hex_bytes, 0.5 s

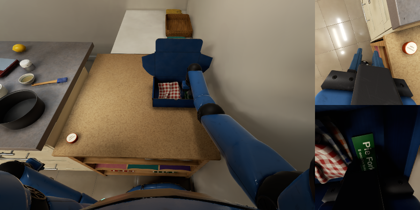R 201 733 600, 0 100 0, 100 0 -1, 51. L -518 648 112, -38 90 19, 45 0 89, 31. Base. Head -3 54. Camera 752, 0 81 58, 100 0 0

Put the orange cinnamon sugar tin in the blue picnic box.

80F7FF6147E57EB80075C800800800800800800ABE800800800800800
